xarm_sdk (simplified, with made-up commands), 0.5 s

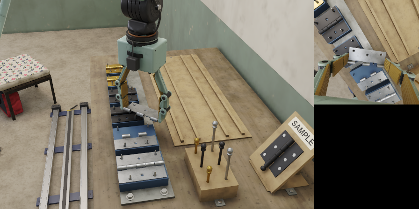R 526 -410 78, 1 2 -100, -63 -78 -2, 127. Base. Camera -305 -300 659, 82 -15 -56, -18 -98 1
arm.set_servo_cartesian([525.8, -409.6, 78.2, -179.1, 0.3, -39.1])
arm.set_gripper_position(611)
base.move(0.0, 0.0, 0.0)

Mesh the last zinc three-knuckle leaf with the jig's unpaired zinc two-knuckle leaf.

arm.set_servo_cartesian([477.3, -380.1, 75.0, -179.9, 0.0, -4.1])
arm.set_gripper_position(569)
base.move(0.2, 0.0, 0.0)
